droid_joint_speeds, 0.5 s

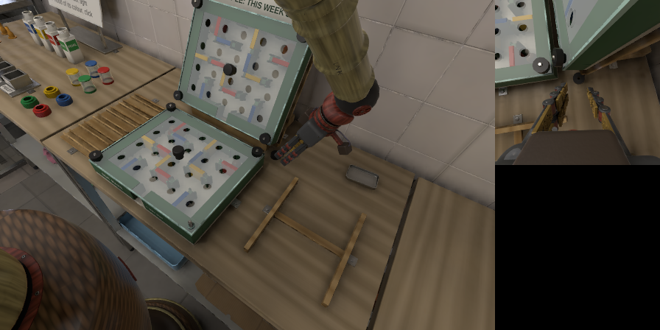R joints 14 40 35 63 31 52 -127, 698 -57 922, 1 41 -91, 100 2 2, 42. Torso joints 335. Base. Camera 220 -294 1453, 51 41 -76, 67 -74 5

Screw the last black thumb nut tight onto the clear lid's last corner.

[-0.02, 0.06, 0.00, -0.04, 0.02, -0.01, -0.02, 0.68, 0.000, 0.000, 0.000, 0.000]
